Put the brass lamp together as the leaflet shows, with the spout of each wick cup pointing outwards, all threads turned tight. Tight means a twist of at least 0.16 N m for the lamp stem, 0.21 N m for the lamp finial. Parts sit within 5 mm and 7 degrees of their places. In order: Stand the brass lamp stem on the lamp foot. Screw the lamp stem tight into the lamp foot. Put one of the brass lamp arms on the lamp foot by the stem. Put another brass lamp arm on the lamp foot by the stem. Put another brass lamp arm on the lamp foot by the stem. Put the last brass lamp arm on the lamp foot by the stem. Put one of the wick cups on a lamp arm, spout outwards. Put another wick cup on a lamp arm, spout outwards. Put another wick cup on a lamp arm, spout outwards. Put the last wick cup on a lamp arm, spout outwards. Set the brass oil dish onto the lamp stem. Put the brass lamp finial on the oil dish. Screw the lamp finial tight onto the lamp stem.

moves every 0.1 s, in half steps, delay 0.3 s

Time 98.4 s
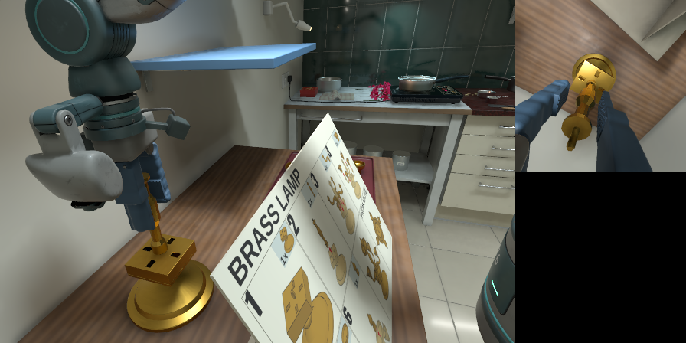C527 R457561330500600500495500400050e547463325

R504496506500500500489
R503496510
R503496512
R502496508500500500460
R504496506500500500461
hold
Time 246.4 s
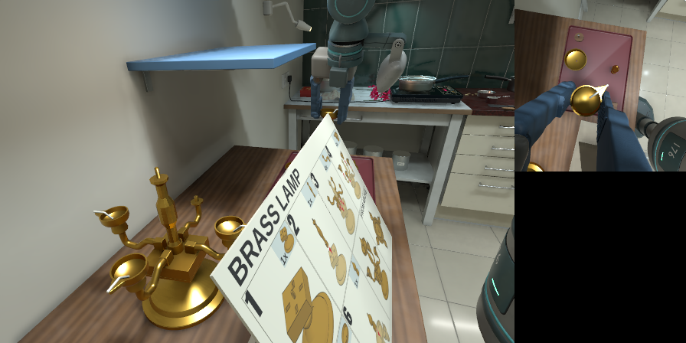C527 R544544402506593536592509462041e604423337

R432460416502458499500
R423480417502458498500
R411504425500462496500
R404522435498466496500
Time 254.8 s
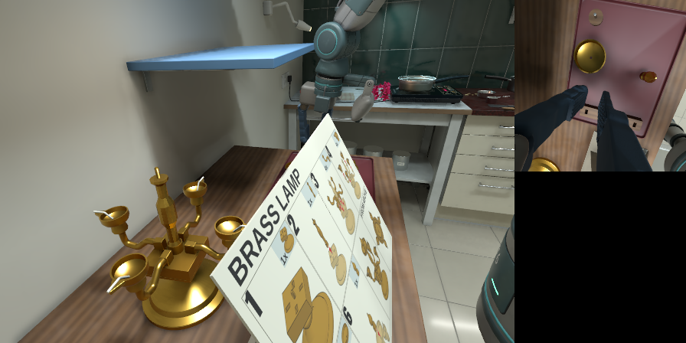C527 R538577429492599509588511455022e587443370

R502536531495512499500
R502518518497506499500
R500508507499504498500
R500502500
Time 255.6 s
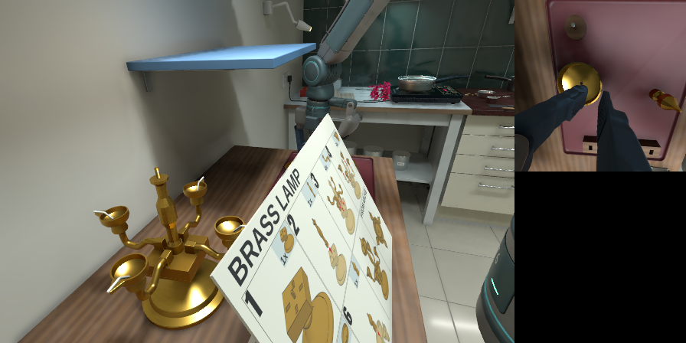C527 R538589438496600503583505444022e582457383

hold
R498496494
hold
hold
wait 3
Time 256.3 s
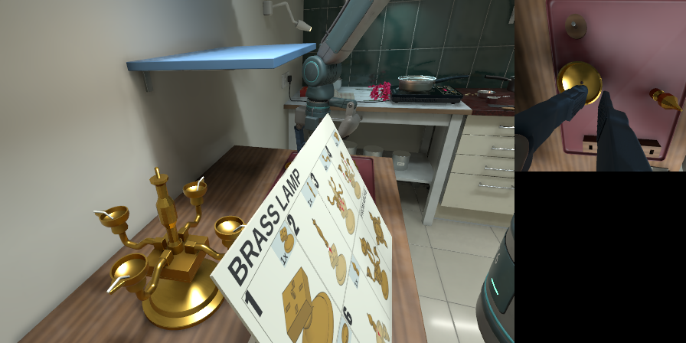C527 R538589438496600503583505444022e582457383

hold
R502504499
R502514499
R504528499
R504538499
R502540499
R499534498
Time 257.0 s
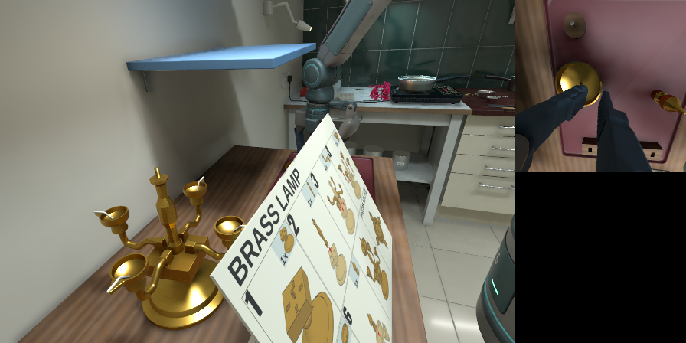C527 R538593438496600503583505444022e581459384

R499524498
R499518498
R497508499
R499502498
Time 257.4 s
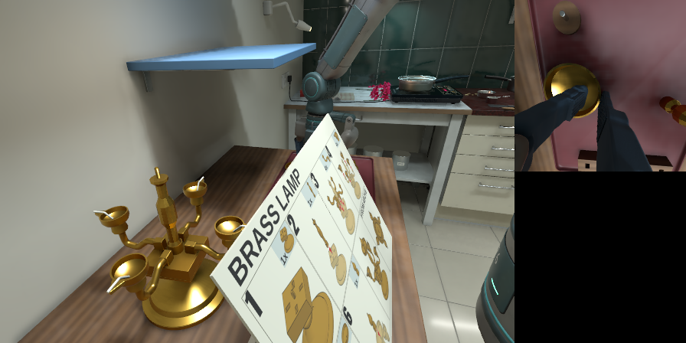C527 R538600438496600503583505444022e580463387

R499498498
hold
hold
R501498497500498500478
hold
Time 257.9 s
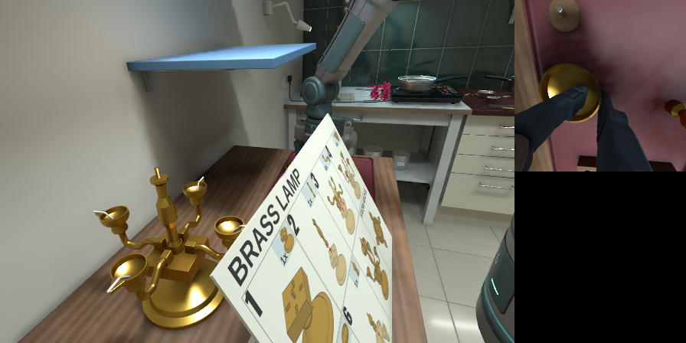C527 R538601439496600503583505444022e579465388

hold
hold
hold
hold
hold
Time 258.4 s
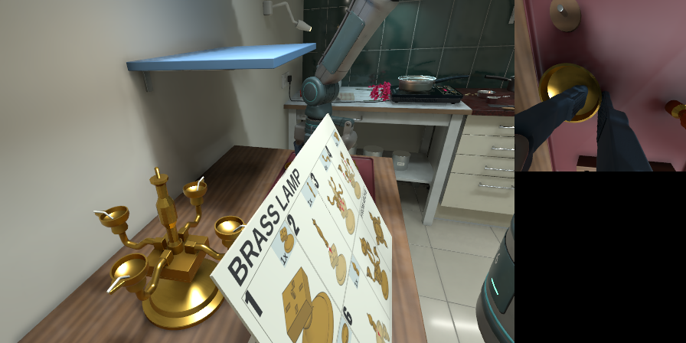C527 R538601439496600503583505445021e579465388

hold
hold
hold
R501490497
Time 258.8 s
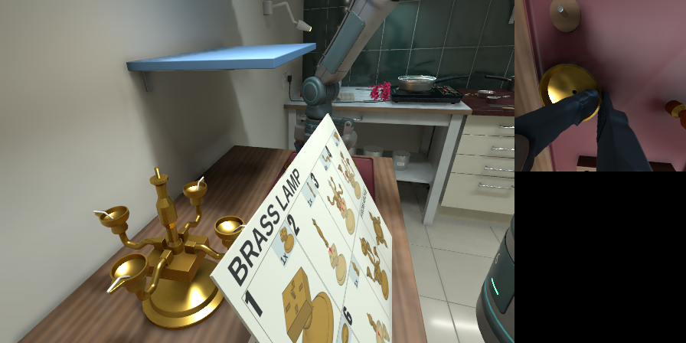C527 R538601439495600503583505445005e579465388

R501478494
R503458486501496502500
R504440473502492503500
R503422457503488505500
R505412443502484503500
R504406435502480503500
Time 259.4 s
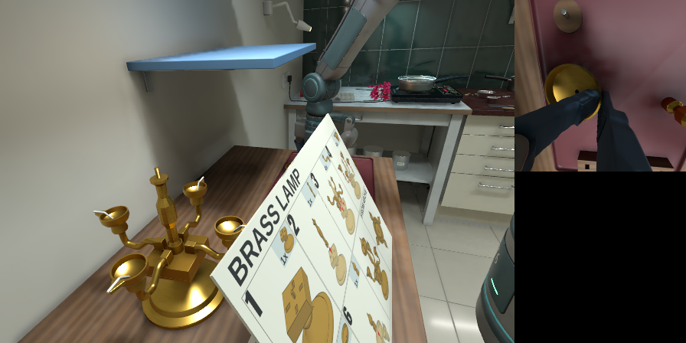C527 R538596437495600503584506446005e581459384

R501404431502478504500
R498404429504476503500
R496404432503476503500
R493402434501478502500
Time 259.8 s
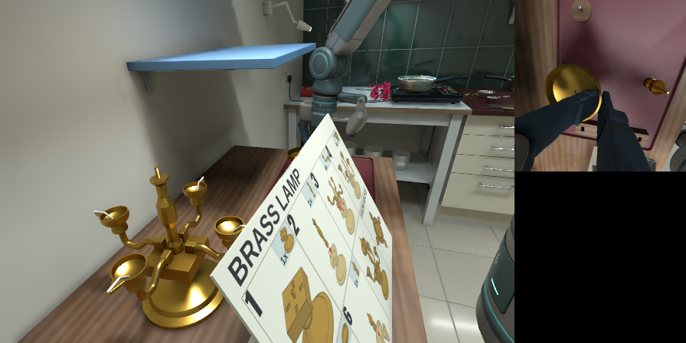C527 R539579426491600504590510457005e588443371

R491402433501478502500
R488404433503476503500
R484404432503474503500
R479406433501474504500
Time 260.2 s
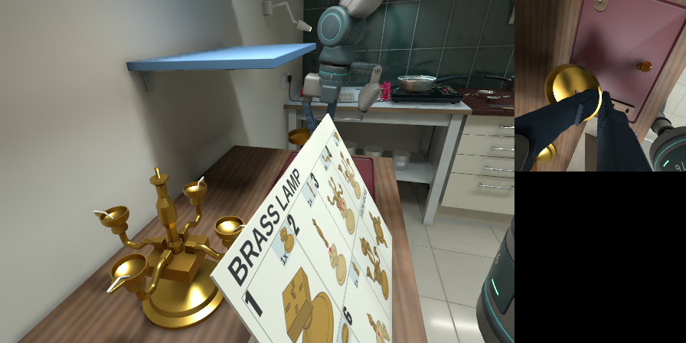C527 R538560412489599505595512472005e596431356

R474410429500472502500
R466422424500470502500
R460436415500468502500
R454458407500468502500
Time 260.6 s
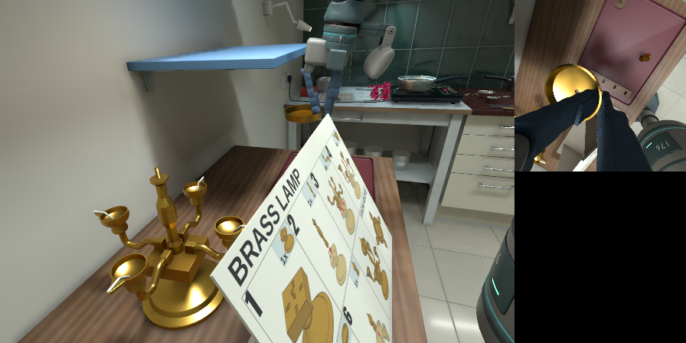C527 R533539397486599505599514493005e604424342

R450476402498468502500
R443490402498468502500
R435498405496468501500
R427506409496470501500
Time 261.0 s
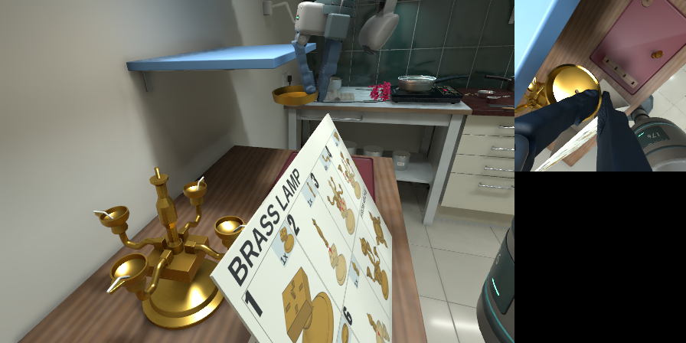C527 R526530381485599503598515512005e607422335

R422508415496472501500
R420508417497472501500
R418508417497472503500
R418510418497472503500
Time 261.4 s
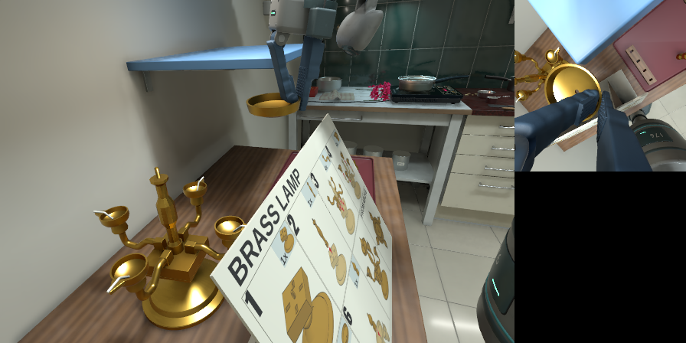C527 R512531363485599498593515533005e599424332

R419510421496472503500
R424510427495472504500
R432508436497476505500
R448504449498482503500
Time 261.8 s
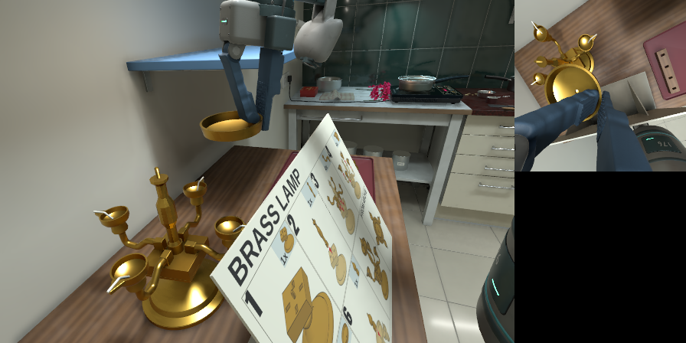C527 R496533346486599494585515551005e587429330

R464502462498486503500
R479500478
R491498492
R498496499
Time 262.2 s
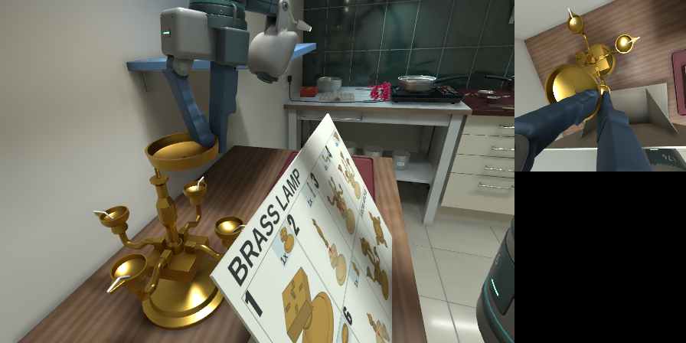C527 R483535334487599490576516563005e578434328

R501496498
hold
hold
hold
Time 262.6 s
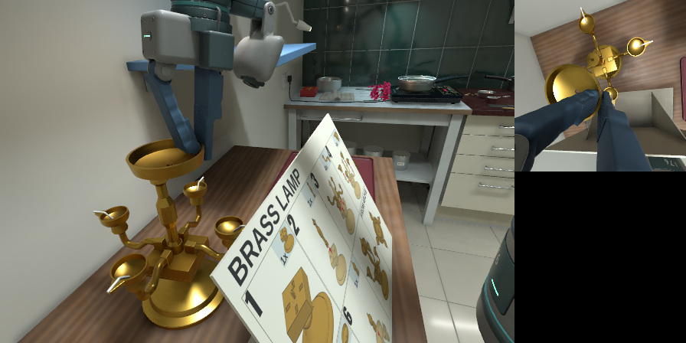C527 R480536332486598489574518564005e577434327

hold
R506496502
R506496505
hold
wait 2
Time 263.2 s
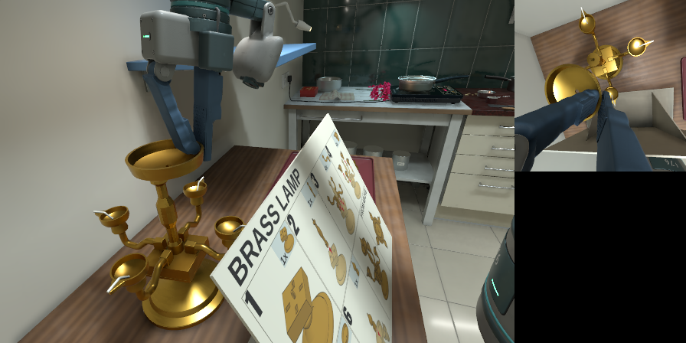C527 R481536332486598489574518564005e577434327

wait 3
R496498507499498502500
R488500516
R479502530
R473504540497500500500
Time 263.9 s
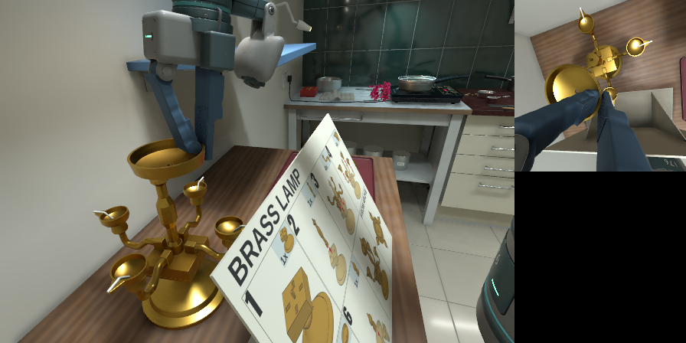C527 R481536332486598489574518565005e576435328

R469506542
R474508536
R484510524
R494512513
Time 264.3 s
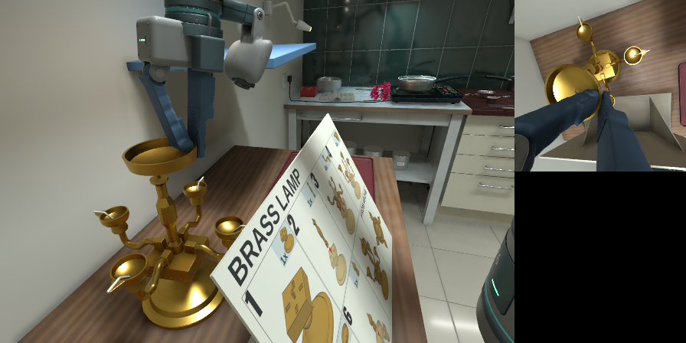C527 R474537340486598487574519565005e571439331

R499514504499500501500
R501514501
R503516500
R504516501
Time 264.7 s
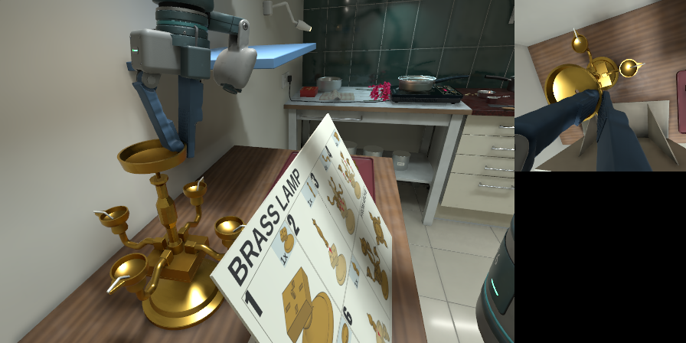C527 R472540343486598488574519565005e568442333

R504512501
R503504500
R503500500
hold
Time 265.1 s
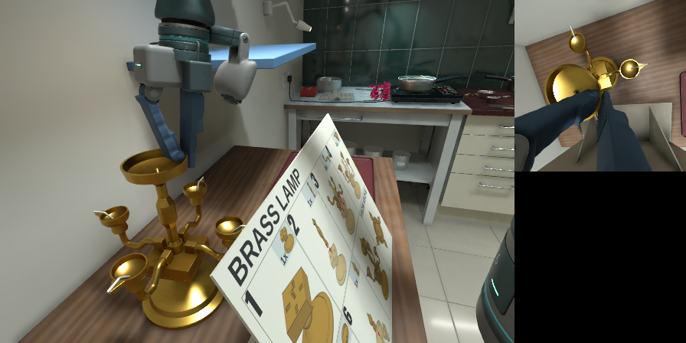C527 R472544343486598487574519565005e566443334

hold
R503500500500500500516
hold
hold
R504496501
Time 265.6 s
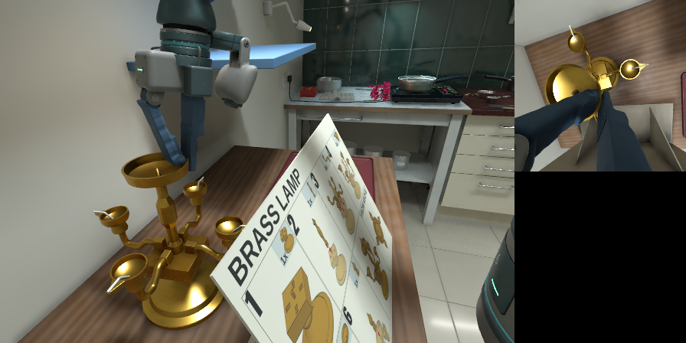C527 R472545343486598487574519565005e566443334

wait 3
R503496503
R506492502
R510478506
R515460508500500500524
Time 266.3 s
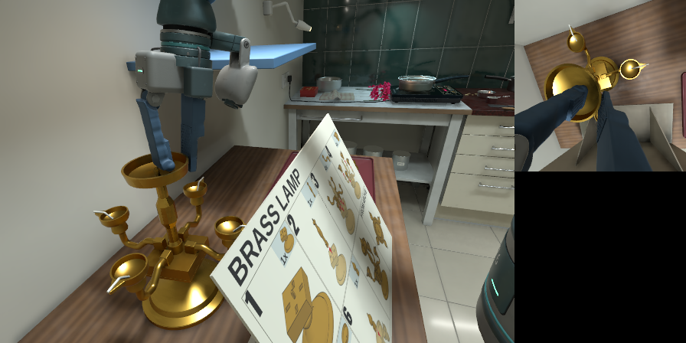C527 R472545343486598487574519565022e566443334

R531444514503502500500
R549438520505506497500
R576442529507512495500
R592452537505514494500
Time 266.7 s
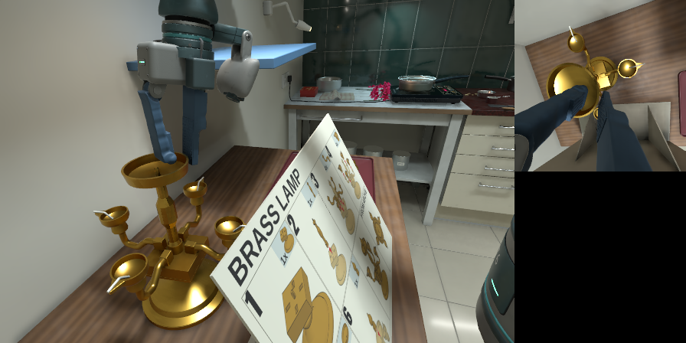C527 R473540344486598487574519565026e570439334

R601464546505514494500
R604476555504514495500
R603486558501514496500
R604492560501514496500
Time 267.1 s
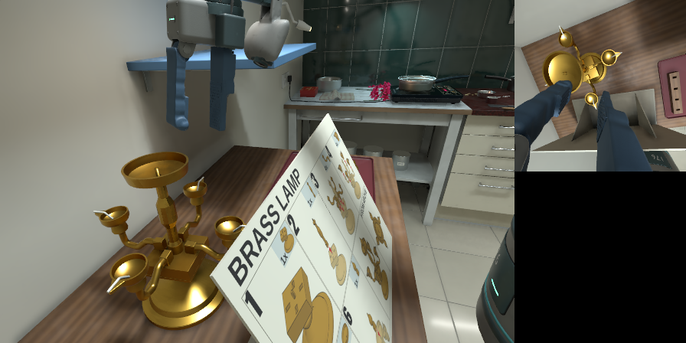C527 R489529350487599492579515559046e585430333

R600498563501514496500
R598500566499516497500
R595504572499518497500
R591508575502522496500
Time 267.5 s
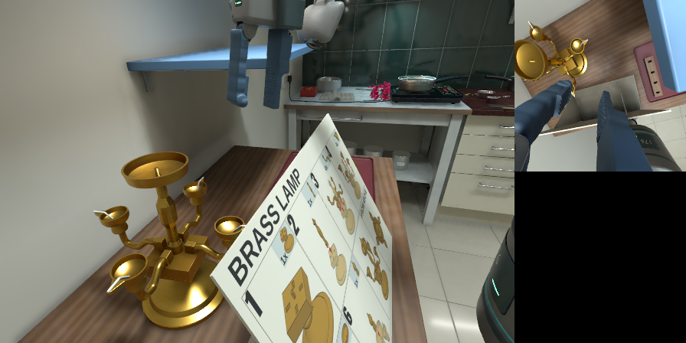C527 R509527362489599494585513551046e599424334

R582518582502524496500
R573526586502528496500
R564540586500528496500
R560552584501528496500
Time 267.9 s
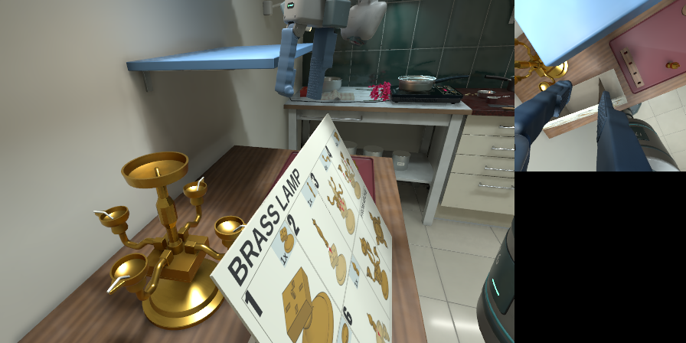C527 R528528377489599495591512539046e608422336

R556566579502524494500
R557574571503520495500
R557580564503518494500
R557582562503516494500
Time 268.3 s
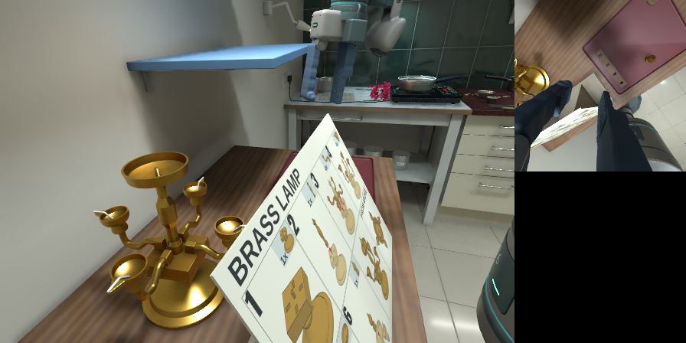C527 R541537394490599497597510520046e607424343

R557584560503514494500
R556586560503512494500
R556584558502512494500
R555584557502512494500
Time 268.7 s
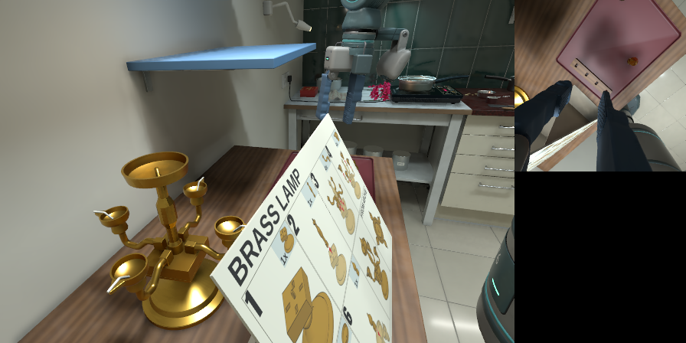C527 R552554408493600498599507508046e603429355

R550578552502512494500
R545570547502510494500
R536554536504508496500
R527538525504506498500
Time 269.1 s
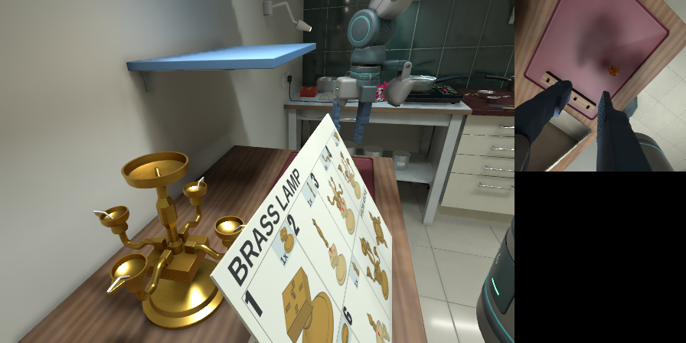C527 R563571420497600499600503500046e600437369

R517520513
R508510506
hold
hold
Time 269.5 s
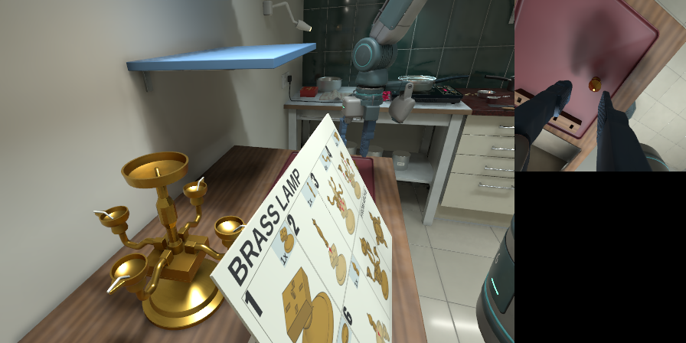C527 R570582427499600500600501495046e599442377

hold
hold
hold
R498498494
hold
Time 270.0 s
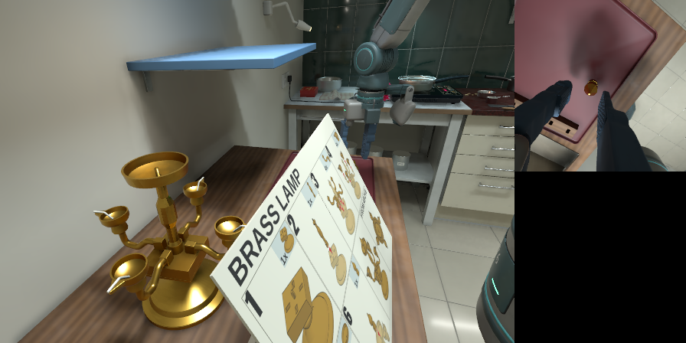C527 R570583427499600500600501495046e599442377

hold
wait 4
R500506498500502498500
R498518498
R498534498500502500500
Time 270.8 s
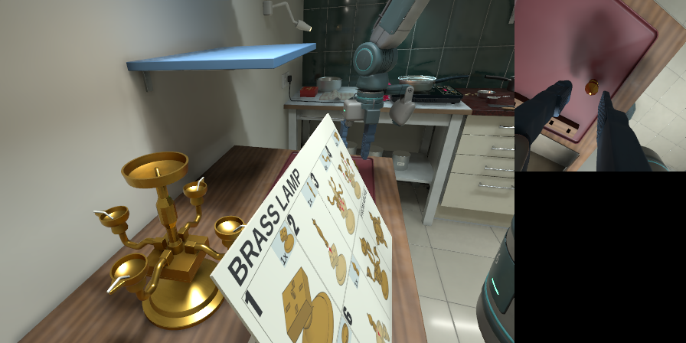C527 R570583427499600500600501495046e599442377

R498544498
R498540498
R496530496
R496514496
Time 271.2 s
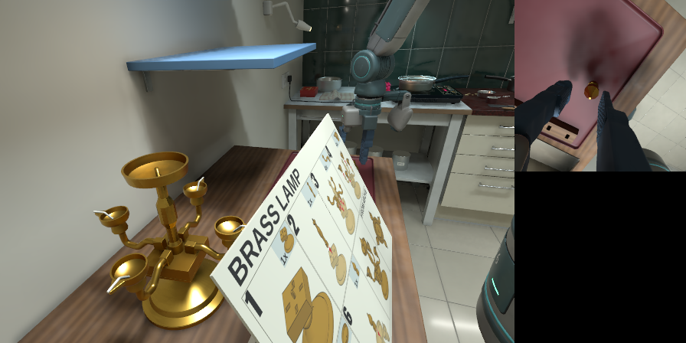C527 R569589427500600500600500493046e596446381

R498504496
hold
R500498498
hold
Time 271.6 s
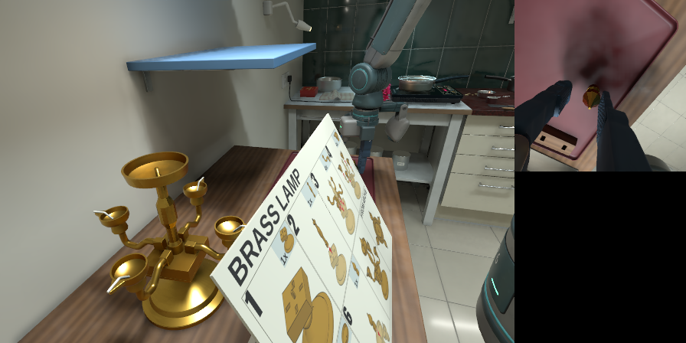C527 R569594427500600500600500493046e595449383

hold
R500498498500500500460
R500498498500500500460
R500498498500500500460
R500498498500500500473
hold
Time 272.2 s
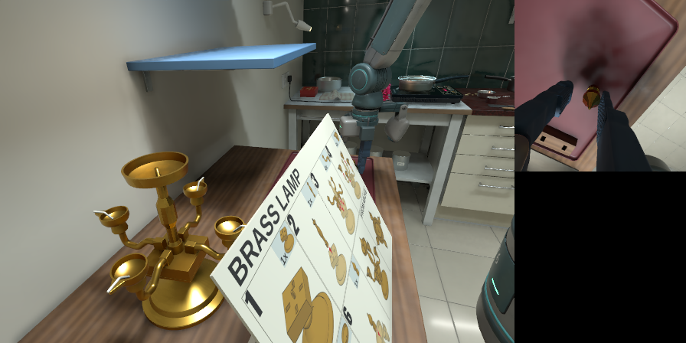C527 R569594427500600500600500493027e595449383

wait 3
R500490496
R500478496
R491456489
R481436479502496502500
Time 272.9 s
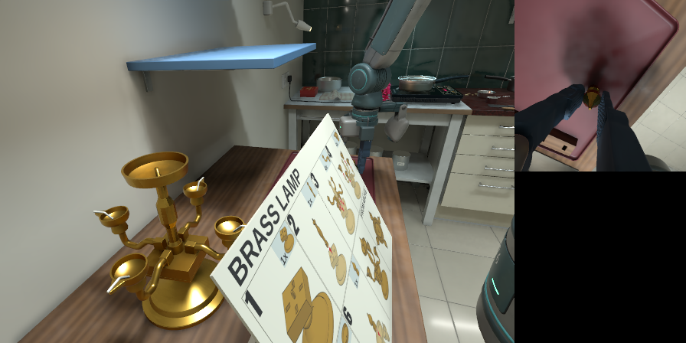C527 R568593427500600500600500493026e595449383

R466418464502492502500
R455410454500490504500
R446406448500488504500
R445408445500486506500
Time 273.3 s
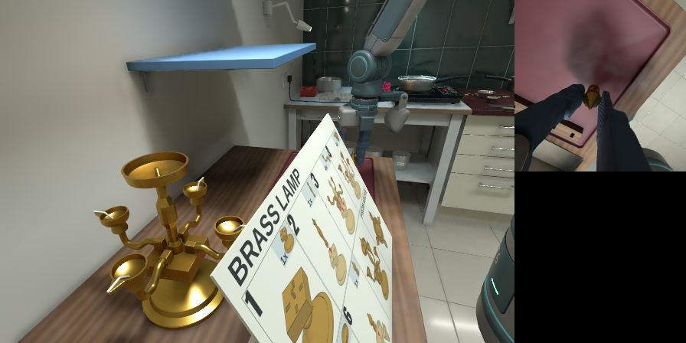C527 R565582424499600501600501496026e596441375

R444406444502486506500
R445406445502486506500
R443406443502486506500
R442408443501486508500
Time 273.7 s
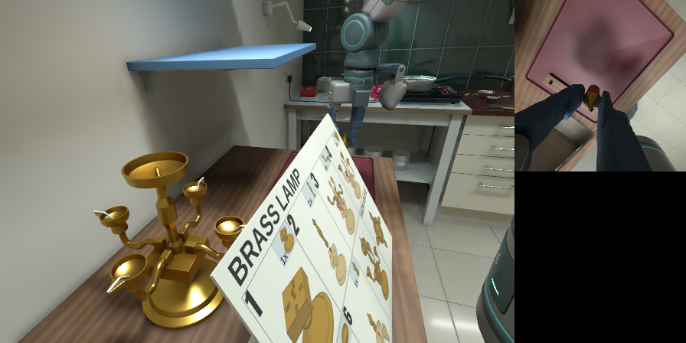C527 R554564413496600502600504505026e599432360

R444408442501486506500
R445410441501484506500
R445412437501482504500
R445416431501480504500
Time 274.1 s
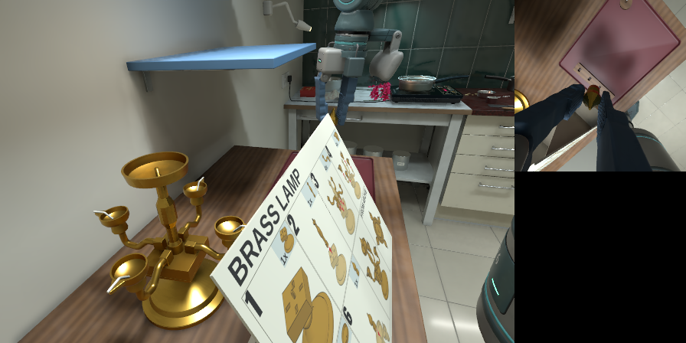C527 R541543400491600504598508516026e604426346

R447426421500480502500
R447438415499478498500
R440456412497478495500
R430470412496478492500
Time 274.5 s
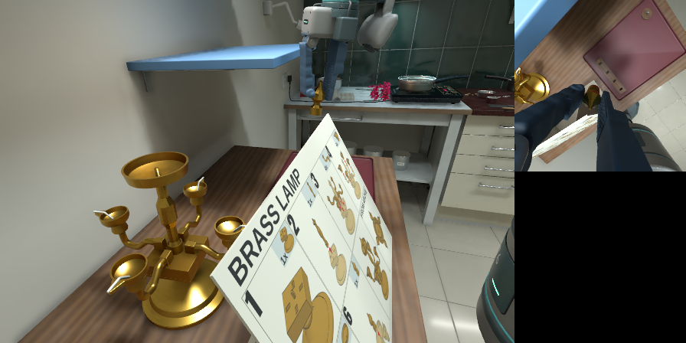C527 R530528386490599504595509530026e608422337

R420484416497480492500
R412492426496482494500
R404498431495484496500
R401500435497484496500
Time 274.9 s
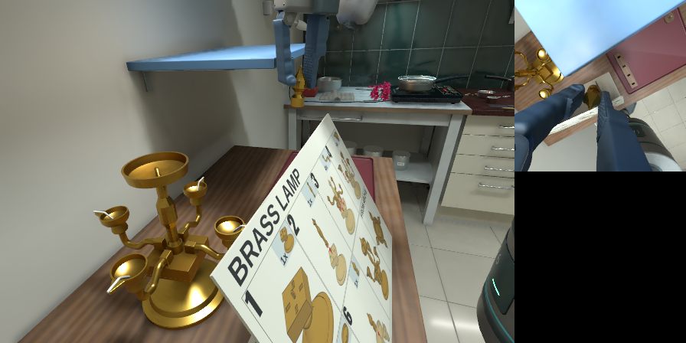C527 R515522369495600502590504543026e602423333

R400502437499482497500
R401504439499484497500
R401506439498484499500
R404508439498484499500
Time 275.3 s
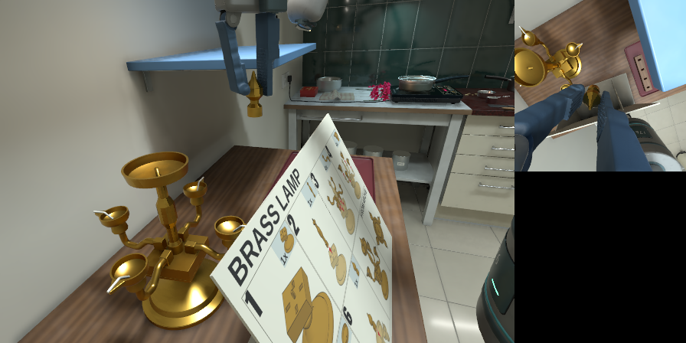C527 R497522357498600500585501553026e585430333

R413512444500486500500
R423516450500488500500
R441516462500490503500
R460514473500494503500
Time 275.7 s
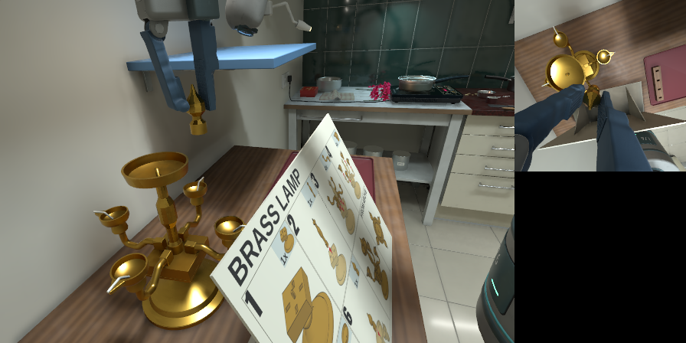C527 R477525345501600500579499561026e568441330

R480506486500496503500
R492500493
hold
R503498500
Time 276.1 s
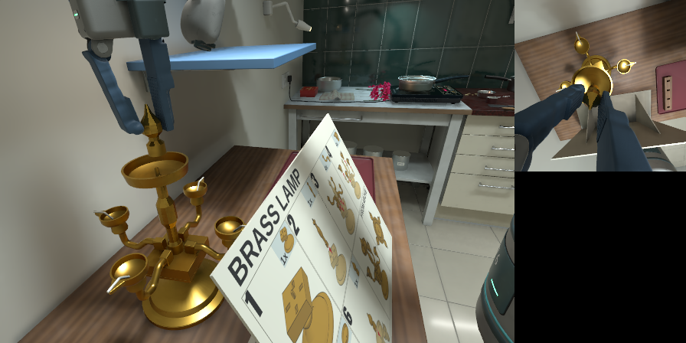C527 R467528338501600501576499566026e560447328

hold
hold
hold
hold
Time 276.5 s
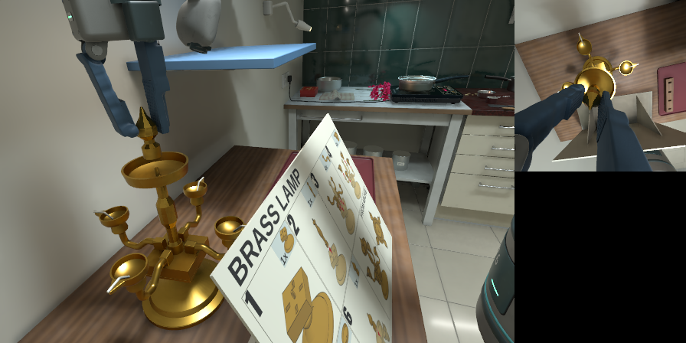C527 R466528338500600501575500566026e560448328

R506496502
hold
R505494504
hold
R504496501
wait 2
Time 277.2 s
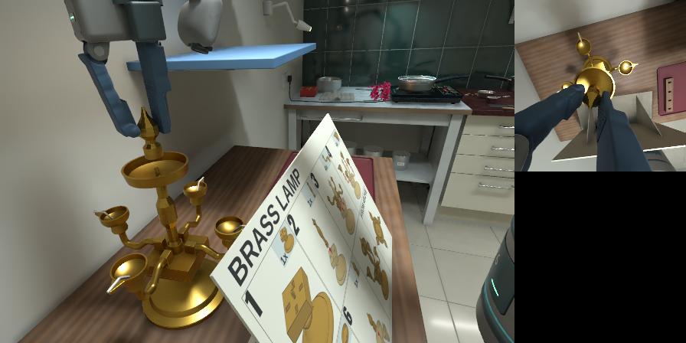C527 R467528338500600501575500566026e560448328

hold
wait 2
R502502501498500499500
R502510501
R502516501500500497500
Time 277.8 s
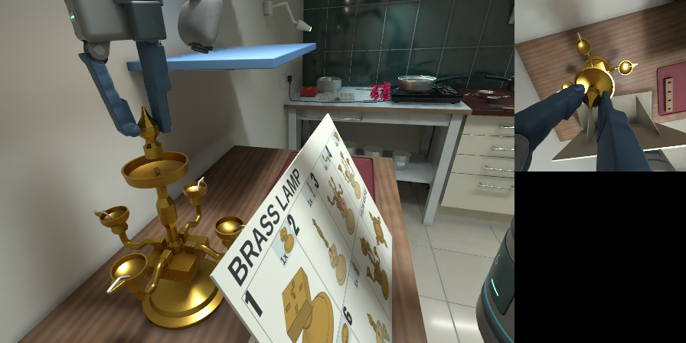C527 R467528338500600501575500566026e560447328

R503518500
R503516500
R504516501
R504510501
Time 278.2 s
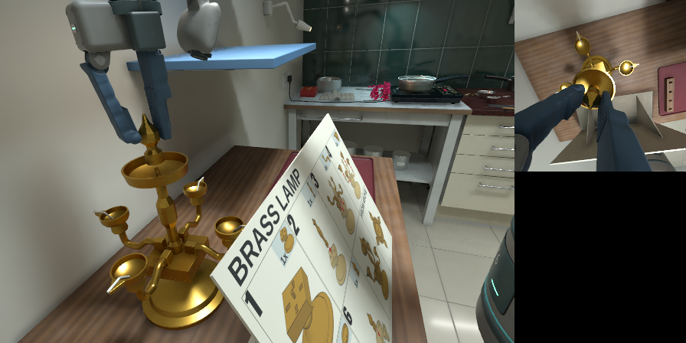C527 R466532339502600500575498566026e558449328

R504506501
hold
hold
R505498497499546502500
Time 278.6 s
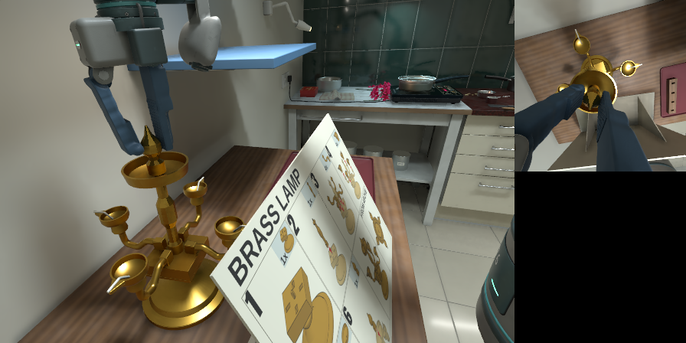C527 R466535338502600500575499566026e558450328

R508498491500590503500
R506498487500614503500
R504498486499616502500
R501496486500614502500
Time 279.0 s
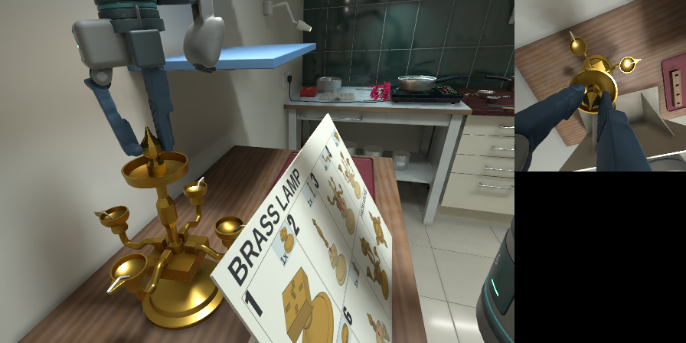C527 R467535337501600500591499540026e559449328

R498496488500614502500
R496496489500614502500
R493496490499616503500
R492498491499616503500
